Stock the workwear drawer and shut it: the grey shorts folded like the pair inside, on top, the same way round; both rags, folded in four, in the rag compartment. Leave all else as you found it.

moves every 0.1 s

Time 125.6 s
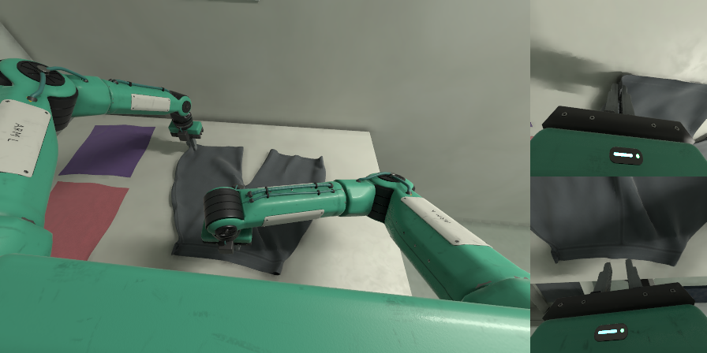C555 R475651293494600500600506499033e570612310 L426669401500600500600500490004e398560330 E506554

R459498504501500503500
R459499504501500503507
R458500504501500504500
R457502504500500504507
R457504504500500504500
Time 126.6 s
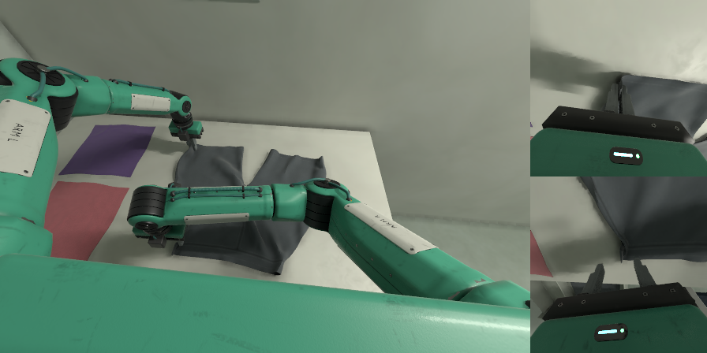C555 R432656298483599501599517500055e534611305 L426669401500600500600500490004e399560330 E506554

R501499500
hold
hold
hold
R501502498500501498493
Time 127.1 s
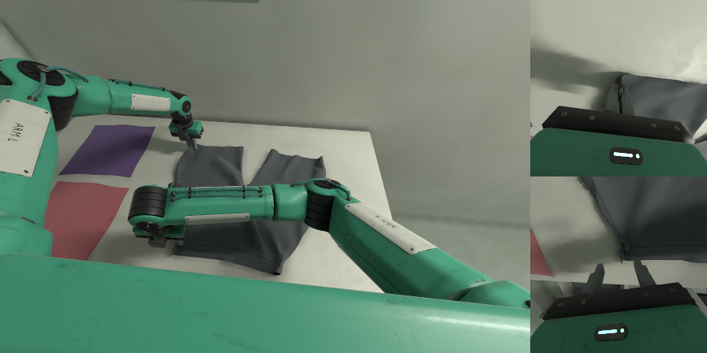C555 R432656298483598502598517500055e534611305 L426669401500600500600500490004e399560330 E506554

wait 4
R501499499
hold
hold
R503506497495502501496
R505513496490504502491
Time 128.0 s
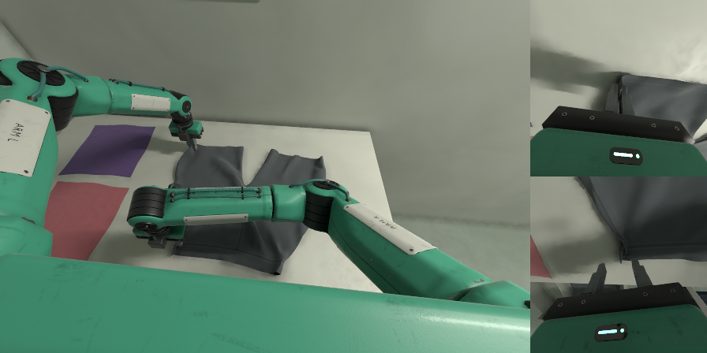C555 R432658298484599499599516498047e534612304 L426669401500600500600500490004e399560330 E506554

R505516496489505503500
R503515495490504503500
R502514497494503502500
R502513498
R501512499500500500500
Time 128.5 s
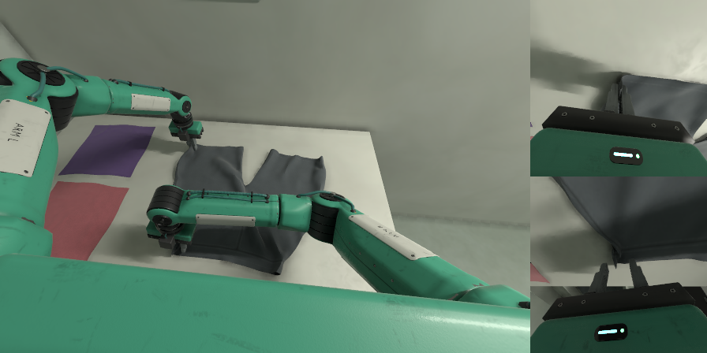C555 R434666296480597486598519489039e538619300 L426669401500600500600500490004e399560330 E506554

R501510499
R501508499e500500500
R501506499
R501504499
R501503499
